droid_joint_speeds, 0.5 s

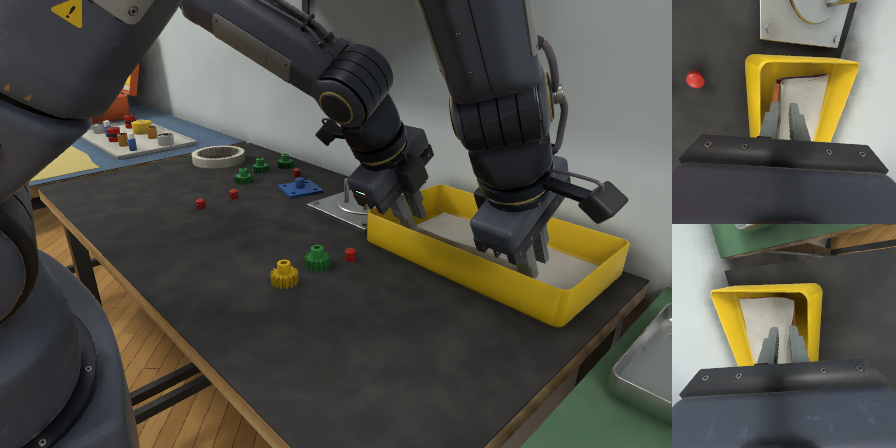R joints 15 33 -1 103 -54 12 -57, 567 -328 875, 52 -3 -85, -85 5 -52, 14. L joints -27 69 22 72 -78 52 -8, 577 -148 873, 52 -3 -85, 85 -5 52, 14. Torso joints 498. Base. Camera 60 -515 1144, 64 65 -41, 71 -71 -1

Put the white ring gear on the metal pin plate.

[0.15, -0.14, 0.26, 0.01, 0.19, 0.28, -0.22, 0.87, 0.01, -0.09, 0.09, 0.01, 0.16, 0.13, -0.14, 0.88, 0.000, 0.000, 0.000, 0.000]
